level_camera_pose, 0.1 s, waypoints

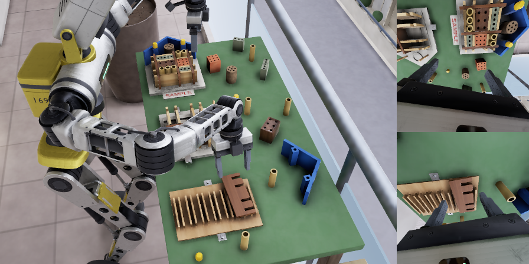R 89 1025 778, 8 95 -29, 95 1 32, 76. L -22 886 1246, 0 100 0, 9 0 100, 110. Base. Camera 1112, -1 74 67, 100 2 0
R522756444508595471595501532076 L495722561500600500509500600110 B500500500

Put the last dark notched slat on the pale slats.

R522760443509594468596500528080 L495721561500600499510501600110
